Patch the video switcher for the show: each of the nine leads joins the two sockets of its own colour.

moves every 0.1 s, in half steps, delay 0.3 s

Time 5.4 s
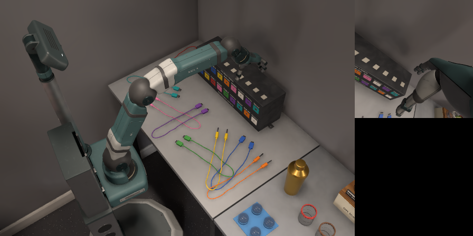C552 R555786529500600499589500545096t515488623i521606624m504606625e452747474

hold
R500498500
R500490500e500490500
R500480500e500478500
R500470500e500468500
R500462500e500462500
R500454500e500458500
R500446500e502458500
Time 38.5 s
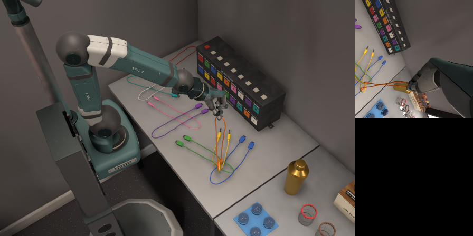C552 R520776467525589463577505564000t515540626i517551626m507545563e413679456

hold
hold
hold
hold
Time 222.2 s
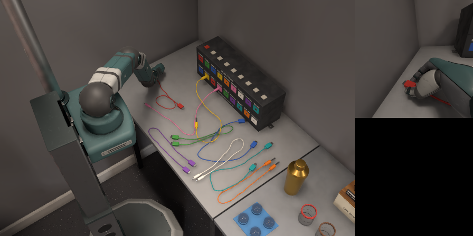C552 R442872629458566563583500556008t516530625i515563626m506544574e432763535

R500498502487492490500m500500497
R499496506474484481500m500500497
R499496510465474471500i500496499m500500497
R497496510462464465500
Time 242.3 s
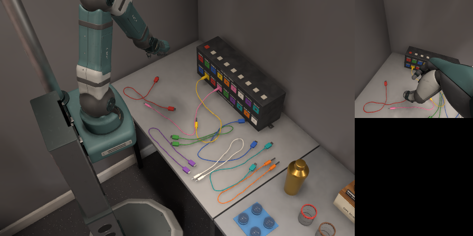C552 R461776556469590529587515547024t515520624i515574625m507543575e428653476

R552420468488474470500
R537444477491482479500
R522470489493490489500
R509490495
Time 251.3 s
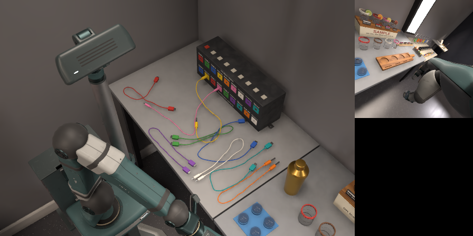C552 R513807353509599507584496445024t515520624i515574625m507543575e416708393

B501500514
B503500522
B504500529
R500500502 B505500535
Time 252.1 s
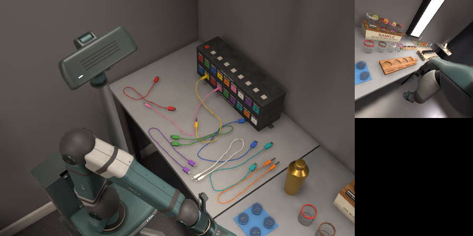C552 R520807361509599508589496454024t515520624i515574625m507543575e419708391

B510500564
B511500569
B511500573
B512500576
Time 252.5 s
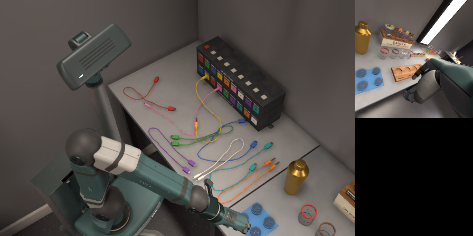C552 R529807378507599509595496469024t515520624i515574625m507543575e425708391

R500500502 B513501579
B513501583
B513501584
B514501584
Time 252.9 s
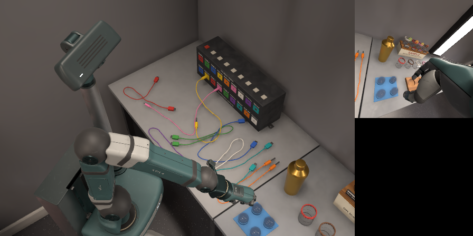C552 R535807402505599511599496491024t515520624i515574625m507543575e431708392

B514501585
B514501585
B513501584
B513501582
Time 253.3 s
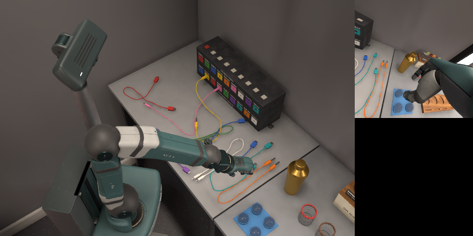C552 R536807431502599512599496516024t515520624i515574625m507543575e437708395

B513501580
B512501576
B512501573
B511501569
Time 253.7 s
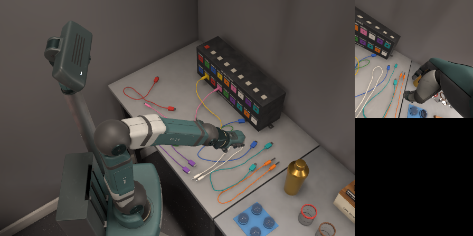C552 R529807458499599512591496540024t515520624i515574625m507543575e443708399

B510501565
B509501559
B509500553
R500500500 B508500547
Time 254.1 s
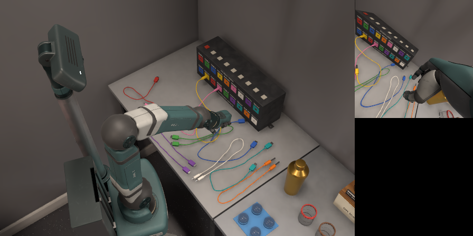C552 R518807480497599512581496559024t515520624i515574625m507543575e446708403

B507500541
R500500498 B506500534
B504500527
B503500520
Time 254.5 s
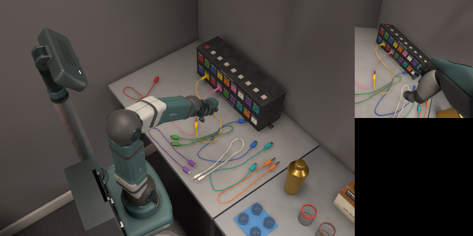C552 R509807493495599511572496570024t515520624i515574625m507543575e448708406

B502500513
R502500500
R502500500
hold
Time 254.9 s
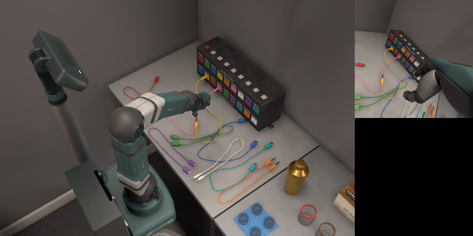C552 R502807500494599510565496576024t515520624i515574625m507543575e449708409

hold
R487512524499488496500t500504500i500496500
R473526553497476492500t501518496i502482496m500500498
R461540580496466487500t501507499i501493499m499500499
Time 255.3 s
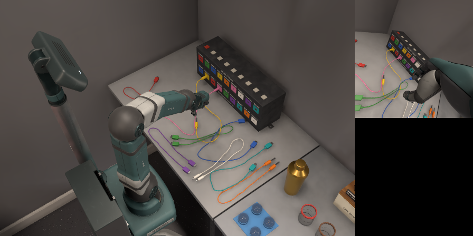C552 R501807501494599510565496576024t515520624i515574625m507543575e449708409

R451548597496460485500t502522494i503479493m500500498
R444550602498458484500t500493502i499507502m500500501
R440552605498458484500
R440552605498460484500
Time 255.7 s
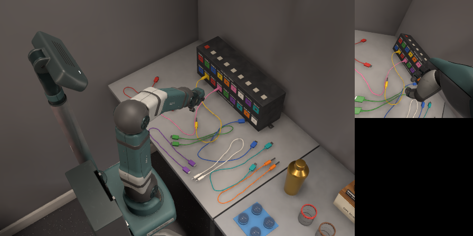C552 R497812510498600508552494585007t516531622i516562623m507543573e453708417

R440550603500460482500t499494501i499505501
R440550601500462482500
R440550601500464482500
R442552603502466482500
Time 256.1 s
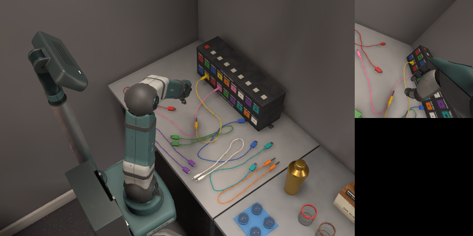C552 R485824535510599506519492598016t516525624i516569625m507543574e458716442

R442552603502466482500
R442550601502468482500
R443550599502468482500
R443552599504468482500
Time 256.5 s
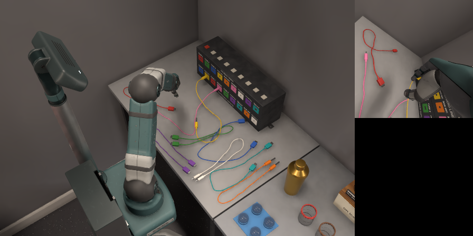C552 R474835557521597510492492599017t515524624i515569625m507543574e457728461

R443552599505470480500
R443552599504470482500
R445550600504472482500
R445550600505472480500
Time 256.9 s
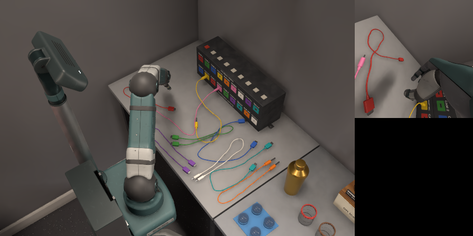C552 R464845576530594516471494595017t515524624i515569625m507543574e454740473

R445550596507474481500
R455542579506478485500
R468528556504484488500
R482512530
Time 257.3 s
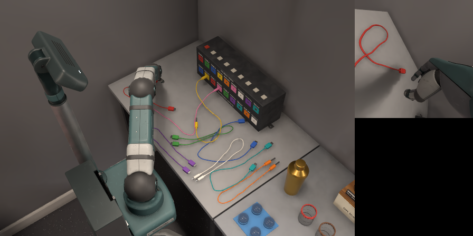C552 R452857600540588526448498585017t515524624i515569625m507543574e448768489

hold
hold
R500500500502500500500
R500500500
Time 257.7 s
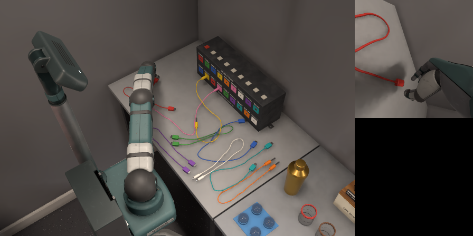C552 R446862610543585531440501580017t515524624i515569625m507543574e446781492

hold
R500498500502498498500t500499500i500501500
R498506498511490489500
R497514494521482480500
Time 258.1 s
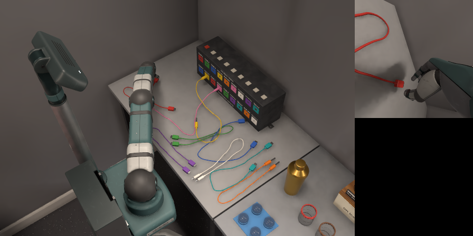C552 R446862610543585531440500580017t515524624i515569625m507543574e446781491

R497522490528476471500
R497526490533474466500
R499532492526480471500
R499534496517488480500
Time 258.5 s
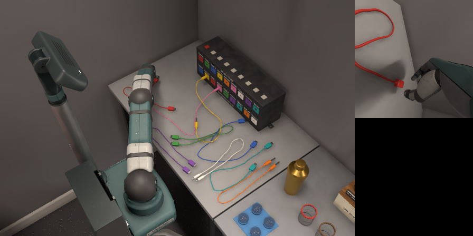C552 R446864610547576544433498574018t515523624i515570625m507543574e445777491

R500530498509494491500
R500522498t500504500i500495500
R500510500500500500500
Rt500504500i500495500
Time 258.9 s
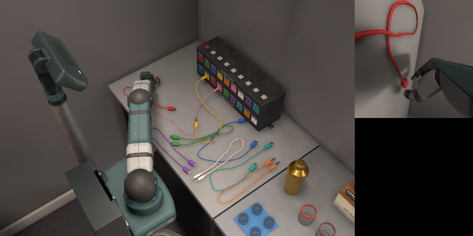C552 R446869609553559562424500565018t515523624i515570625m507543574e444780491

Rt500503500i500495500
Rt500503500i500495500
Rt500503500i500495500
Rt500499500i500498499
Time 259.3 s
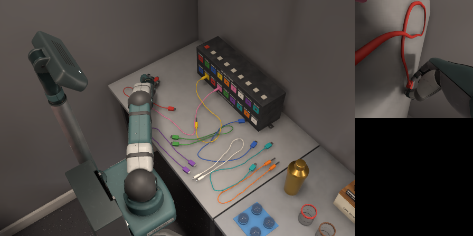C552 R445872609553557563423500564012t515527624i516565625m507543574e444783492

Rt500504499i500495498m500500499
Rt500506499i501494498m500500497
hold
Rm500500497
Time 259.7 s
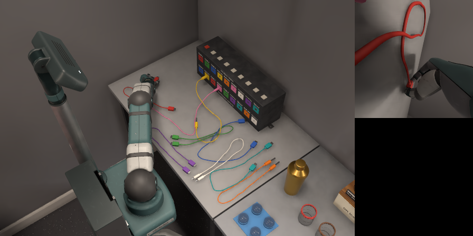C552 R445872609553557563424500564010t515527624i515562625m507543574e444783492

Rt501506499i501494499m500500497
Rm500500497
Rt500508498i501492498m500500497
Rt501513496i502486495m500500497
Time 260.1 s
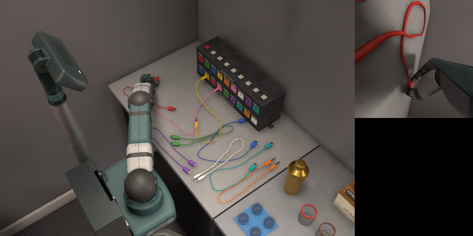C552 R445872609553557563424500564008t515529624i516562625m507543571e444783492

R500496500t501517495i502484494m500500497
R500478500t501517495i503483494m500500497
R507456495m500500497
R531434478500504500500m500501498
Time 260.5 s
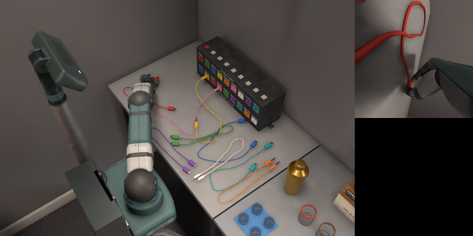C552 R445872609553557563424500564007t515530624i516561625m507543567e444782492

R560424459500508500500m500501498
R582426444500512500500
R595434438500514502500
R599448434500516502500
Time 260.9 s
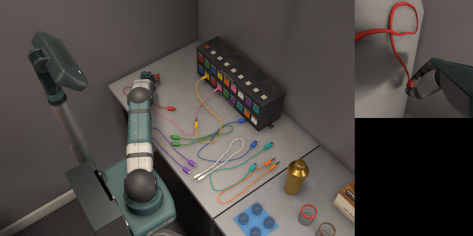C552 R450862606554557562425500566007t515530624i516561625m507544564e447768489

R604466433500518500500
R608494429500518500500
R610518430500518500500
R609534436500520500500
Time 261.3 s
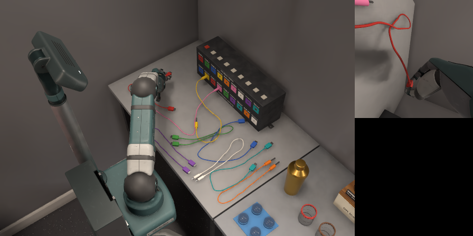C552 R466850595559557557431499572007t515530624i516561625m507545563e453754483

R607540449500520500500
R606546494498516500500
R600548535498514500500
R581536545500510500500
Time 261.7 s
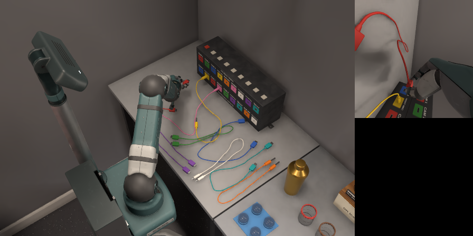C552 R491853578567558547443499582007t515531624i516561625m507545563e465751479

R554520533500506500500
R526504517
hold
R500500500502500500500
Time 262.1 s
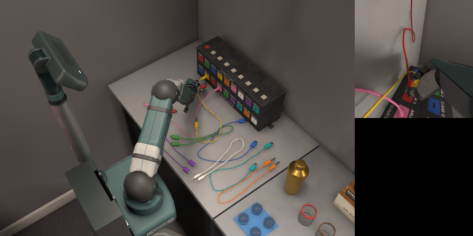C552 R510862584571558541451499587007t515531624i516561625m507545563e472763483

hold
hold
hold
R507496505502502502500
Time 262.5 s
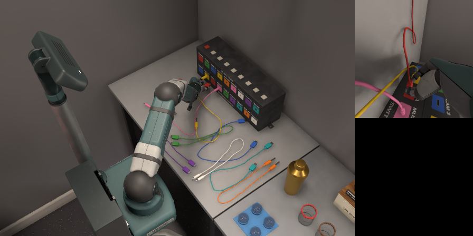C552 R512862585571558540451499587007t515531624i516561625m507545563e473764483

R517492510501504504500
R519494511501504504500
R515496510501504504500
R509498509
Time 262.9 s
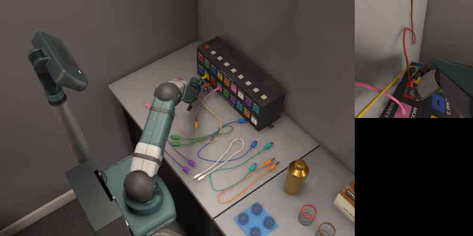C552 R513862586571558540452498588007t515531624i516561625m507545563e473764483

R507498507
R506500503t502516495
R508500503
hold
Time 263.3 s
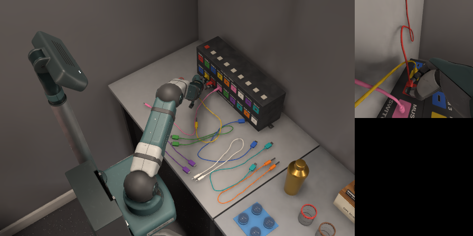C552 R516861588570560539455496589007t516530624i516560625m507545563e474766484

R507502505
R510502503
hold
hold
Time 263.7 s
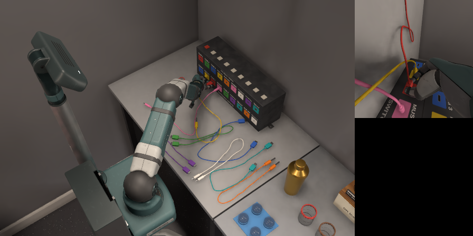C552 R516861588570560538455496589007t517530624i517560625m507545563e474766484

hold
R502500500
R497500496
R489502491500498500500
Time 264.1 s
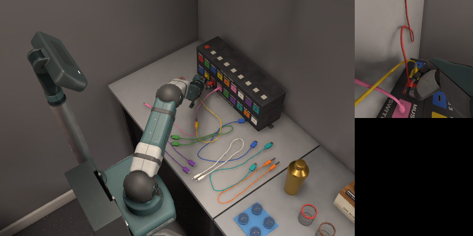C552 R516861588571560538455496589007t517530624i517560625m507545563e474766484

R482502486
R479498487500498500500
R485500492500498500500
R493500495
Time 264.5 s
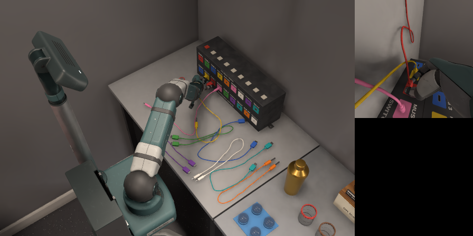C552 R515862586570560539454496589007t517530624i516560625m507545563e474764483

hold
hold
hold
R505500505498500500500
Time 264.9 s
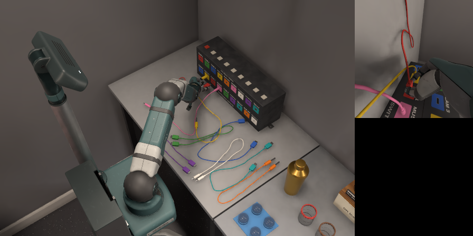C552 R512862585570559540453496588007t517530624i516560625m507545563e473763483

R511498509498500498500
R515498512496500498500
R515500510
R513500510
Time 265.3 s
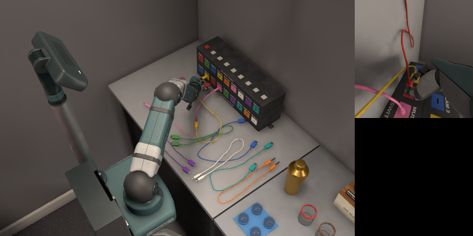C552 R513861586570559539453497588007t517530624i516560625m507545563e473764483

R509500509
R507498507500500498500
R507498505
R507500505
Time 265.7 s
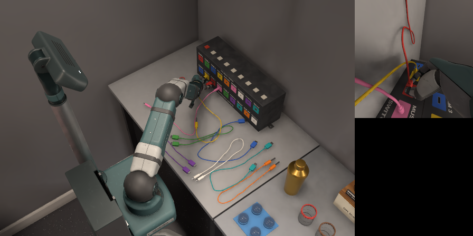C552 R516861588571559538453499588007t517530624i516560625m507545563e474765484

R509500505
R511500506500502500500
Rt499517495
hold
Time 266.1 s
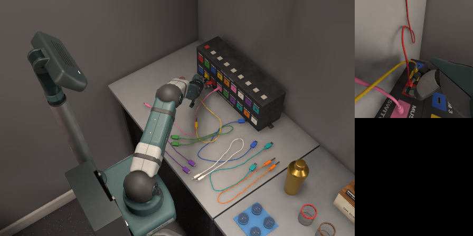C552 R516861588571559538453499588007t517530624i517560625m507545563e474766484

hold
hold
R512502502t501519494i502482493
R518502502500502500500t502522492i503479491
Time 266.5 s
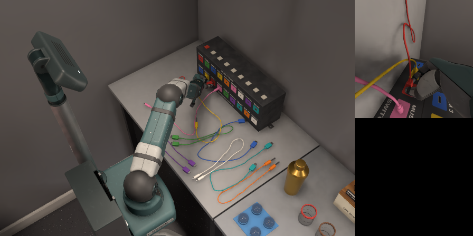C552 R517861589571559538453499588006t516531624i517560625m507545563e474767484

R516502502t502523492i503478491
hold
hold
hold
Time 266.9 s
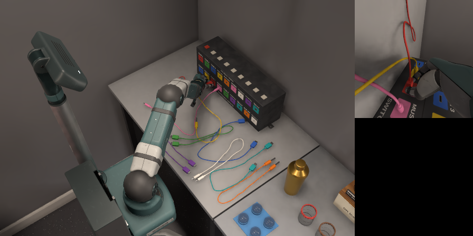C552 R518861589571559537454499589006t516532624i517560625m507545563e475767484

hold
R514500498500502500500
R520502499
hold
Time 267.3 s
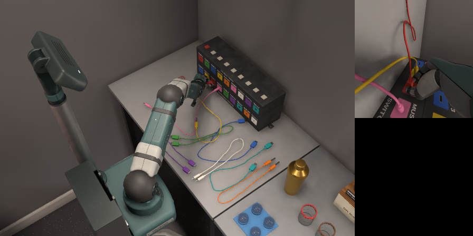C552 R518862589571559537454499589005t516532624i515561625m507544563e475768484

hold
Rt501520492i504476490
hold
Rt500518493i503477491
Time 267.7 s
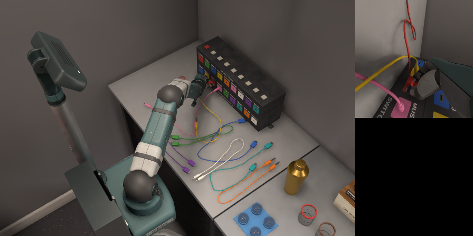C552 R519862590572559537454500589005t516533624i516562626m507544563e475768484

R508500499t500514495i502480493
R502500500500500500500t500510497i502486495
R502500498t500504499i501495499
R502500498t501500500i501501500
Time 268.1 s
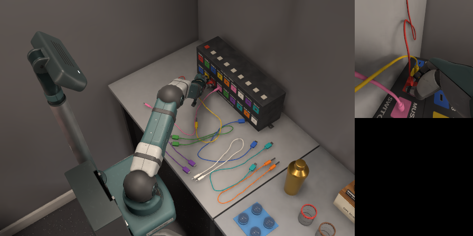C552 R519862589571559537454500589005t516533623i515562625m507544563e475768484

R502500500500500500500t501498500i501503500
Rt500496500i501505500
Rt499492500i500507499m500499505
Ri499506500m500500506
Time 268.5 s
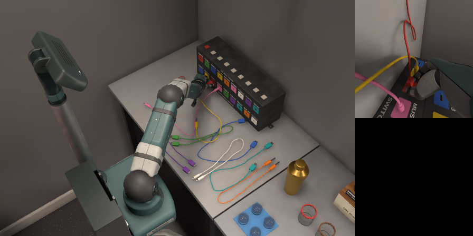C552 R519862589571559537454499589007t517531624i516564626m507544563e475768484

Rt499496501i498505500m499501507
R496500498i498501500m499500506
R485500490500498500500m500499505
R472500482500496500500m500500502
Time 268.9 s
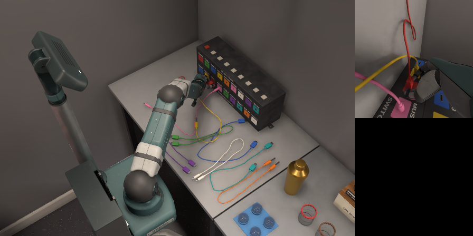C552 R519862589571559537454500589017t516524624i516570625m507544568e475768484

R467500478i500499500m500500502
R470502480500496500500
R483502490
hold
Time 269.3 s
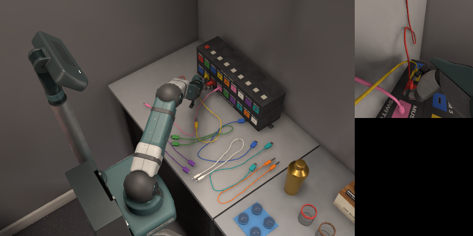C552 R514862586571559539452499588018t516524625i515571625m506544573e473764483

R500500498
Rt499506500i500495500
hold
Rt499506500i500495500
Rt500505500i500495500
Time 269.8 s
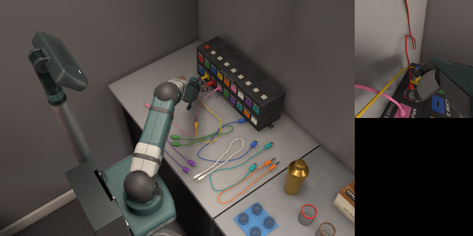C552 R511862585570559539451500587018t516524625i515570625m506543574e472763483

Rt500505500i500495500
Rt500505500i500495500
Rt500505500i501495500
Ri501495500
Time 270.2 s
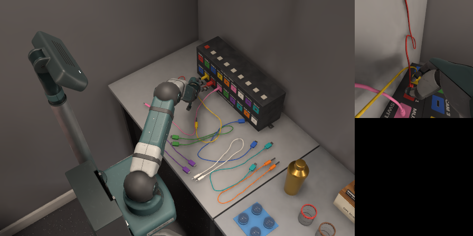C552 R512862585570559539451500587009t515530625i515565625m506543574e472763483

Rt501504499i501496499
Rt500501500i500497500
hold
R504500502
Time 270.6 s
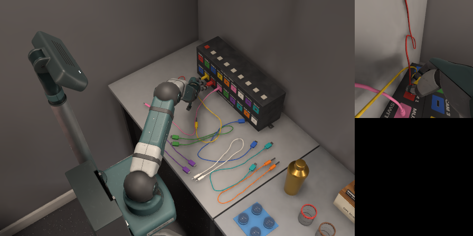C552 R512862585570559539451500587000t515536625i516558626m506544574e472763483

R507500505
R512500504500502500500
R512500504
R516498504
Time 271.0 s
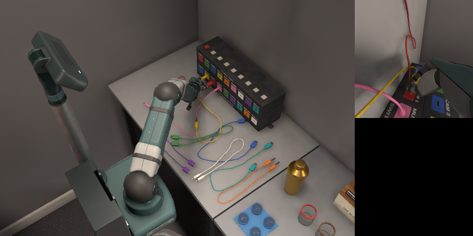C552 R512862585570559539452500587000t515537625i516557626m506544574e473764483

R520498505500502500500
R523498507
R525500507t499501499
R526500505502502500500i499501500
